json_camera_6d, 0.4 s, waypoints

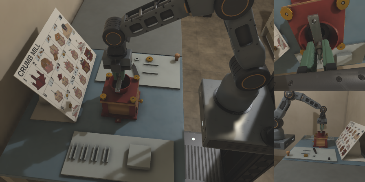R -65 -61 828, 2 65 76, 99 6 -8, 15. Base. Camera 782, 2 -64 -77
{"arm": {"position": [-0.065, -0.061, 0.828], "rotation": [0.100, -0.761, 0.641, 0.995, 0.064, -0.079], "gripper": 0.015}, "base": [0.000, 0.000, 0.000]}

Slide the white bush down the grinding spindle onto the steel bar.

{"arm": {"position": [-0.065, -0.059, 0.832], "rotation": [0.100, -0.760, 0.642, 0.995, 0.083, -0.056], "gripper": 0.000}, "base": [0.000, 0.000, 0.000]}
